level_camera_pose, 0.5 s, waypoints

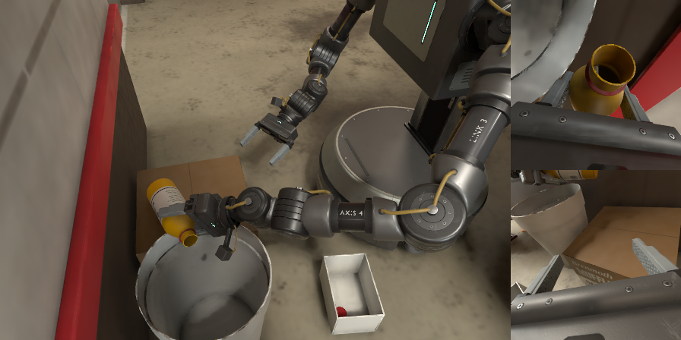R -6 736 782, -66 31 -69, -72 0 69, 110. L -195 659 477, -91 39 15, -41 -91 -9, 70. Camera 1093, -1 72 69, 100 2 0
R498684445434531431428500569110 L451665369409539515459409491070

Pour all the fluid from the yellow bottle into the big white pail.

R498684445434531432428500569110 L451666369407534514463410475060
